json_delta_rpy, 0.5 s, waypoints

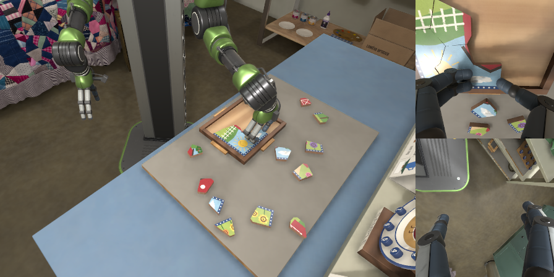R 238 -196 794, 24 4 -97, 96 12 24, 126, tips 0 -75 146, 12 74 147, -12 74 147. L 374 428 838, 0 0 -100, -71 71 0, 37, tips 0 27 129, 12 -27 131, -12 -27 131. Base. Camera 969 247 1496, -65 1 -76, -4 100 5

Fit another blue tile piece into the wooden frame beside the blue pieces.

{"right": {"position": {"x": -0.1, "y": 0.0, "z": 0.1}, "index": {"index_x": 0.0, "index_y": -0.1, "index_z": 0.0}, "middle": {"middle_x": 0.0, "middle_y": -0.1, "middle_z": 0.0}}, "left": {"position": {"x": 1.2, "y": -0.3, "z": -0.2}, "grip": 0.34, "thumb": {"thumb_x": 0.0, "thumb_y": 3.3, "thumb_z": 0.1}, "index": {"index_x": 0.0, "index_y": -2.0, "index_z": 0.0}, "middle": {"middle_x": 0.0, "middle_y": -2.0, "middle_z": 0.1}}, "base": {"forward": 0.0, "left": -0.1, "turn_left": 0.0}}
